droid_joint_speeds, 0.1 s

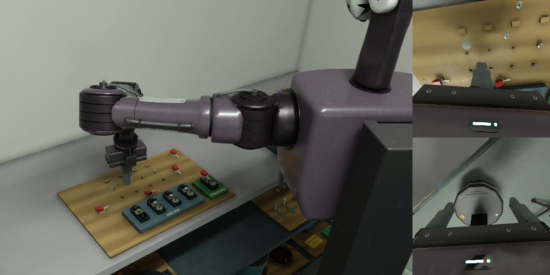R joints -4 2 -29 115 0 -110 29, 370 -58 41, 0 0 -100, 0 -100 0, 110. L joints 85 82 -105 94 -70 -2 -58, 396 479 49, -1 0 -100, 34 -94 0, 0. Torso joints 747. Base. Camera -682 472 888, 83 -17 -53, -15 -99 8

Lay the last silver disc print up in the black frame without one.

[-0.01, 0.01, 0.00, -0.01, 0.00, 0.02, 0.00, 0.00, -0.07, -0.28, -0.09, -0.45, 0.15, 0.11, -0.27, 1.00, 0.007, 0.000, 0.000, 0.00]
